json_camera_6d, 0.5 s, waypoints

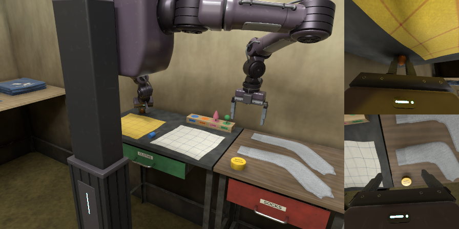R 309 18 998, -2 93 35, 85 20 -49, 110. L -186 -25 1490, -18 49 85, -96 9 -26, 20. Base. Camera 1327, 1 -93 -36
{"right": {"position": [0.309, 0.018, 0.998], "rotation": [0.532, -0.292, 0.795, 0.846, 0.201, -0.493], "gripper": 0.110}, "left": {"position": [-0.186, -0.025, 1.490], "rotation": [0.201, 0.869, -0.452, -0.962, 0.088, -0.258], "gripper": 0.020}, "base": [0.000, 0.000, 0.000]}

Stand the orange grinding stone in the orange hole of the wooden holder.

{"right": {"position": [0.309, 0.018, 0.997], "rotation": [0.532, -0.293, 0.794, 0.846, 0.201, -0.493], "gripper": 0.110}, "left": {"position": [-0.159, -0.050, 1.461], "rotation": [0.463, 0.698, -0.546, -0.881, 0.295, -0.369], "gripper": 0.001}, "base": [0.000, 0.000, 0.000]}
